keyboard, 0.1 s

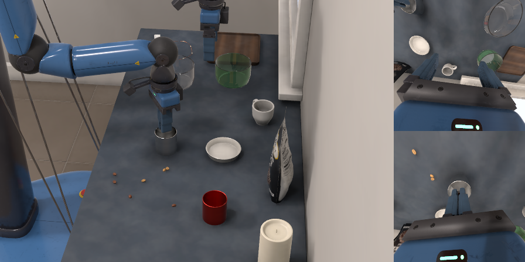R -84 1041 1367, 0 100 0, -42 -1 91, 6. L 36 905 1543, 0 100 0, 10 0 100, 94. Camera 1882, 0 61 79, 100 0 0

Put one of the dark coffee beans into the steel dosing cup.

R> f8 z15
